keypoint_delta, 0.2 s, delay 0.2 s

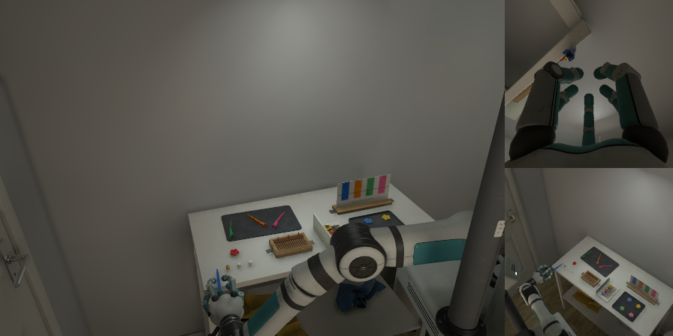R -139 875 898, -26 7 96, -2 -100 6, 39, tips 0 -27 146, 26 -9 146, 16 22 146, -16 22 146, -26 -9 147. Base. Camera 1733, -2 46 89, 100 4 0

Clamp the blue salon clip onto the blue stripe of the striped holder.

R493538506509492504510500502t500500500i500500500m499500500r500500500l500500500
